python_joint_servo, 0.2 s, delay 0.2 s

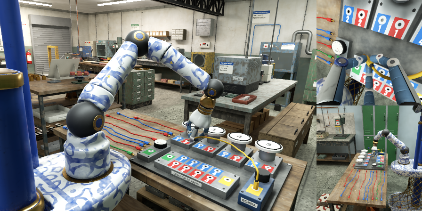R joints -12 44 -57 104 59 73 34, 487 -132 973, 11 35 -93, -21 -91 -37, 10, tips 0 -14 143, 10 4 144, -12 7 144. Torso joints 570. Base. Camera -307 -591 1363, 74 61 -26, 64 -77 3
arm.servo_j([-0.216, 0.760, -0.993, 1.823, 1.031, 1.278, 0.590])
arm.gripper.move(0.010)
arm.move_thumb(0.000, -0.014, 0.143)
arm.move_index(0.010, 0.004, 0.144)
arm.move_middle(-0.012, 0.007, 0.144)
torso.move(0.570)
base.move(0.000, 0.000, 0.000)

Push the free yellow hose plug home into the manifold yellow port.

arm.servo_j([-0.429, 0.782, -1.211, 1.873, 0.825, 1.064, 0.605])
arm.gripper.move(0.001)
arm.move_thumb(0.000, 0.000, 0.136)
arm.move_index(-0.016, -0.006, 0.125)
arm.move_middle(0.012, -0.004, 0.127)
